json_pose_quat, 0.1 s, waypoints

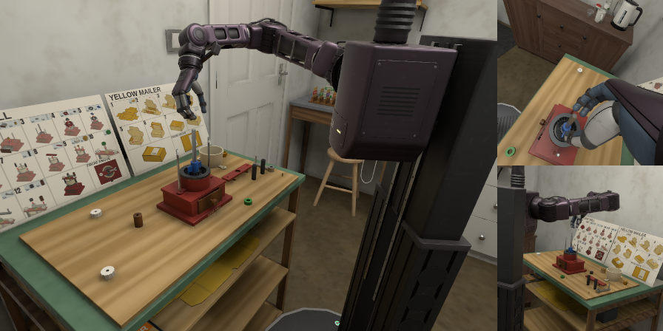R 461 -150 299, -39 1 -92, 57 79 -23, 30, tips 12 18 105, 20 60 106, 5 60 105, -8 33 56, -18 33 50. Base. Camera 308 631 523, 1 -90 -43, -100 -3 5
{"arm": {"position": [0.461, -0.150, 0.299], "rotation": [0.189, -0.320, -0.926, 0.061], "gripper": 0.030, "thumb": [0.012, 0.018, 0.105], "index": [0.020, 0.060, 0.106], "middle": [0.005, 0.060, 0.105], "ring": [-0.008, 0.033, 0.056], "little": [-0.018, 0.033, 0.050]}, "base": [0.000, 0.000, 0.000]}

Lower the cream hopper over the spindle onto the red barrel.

{"arm": {"position": [0.459, -0.155, 0.299], "rotation": [0.190, -0.321, -0.926, 0.058], "gripper": 0.031, "thumb": [0.012, 0.017, 0.105]}, "base": [-0.054, -0.085, 0.011]}
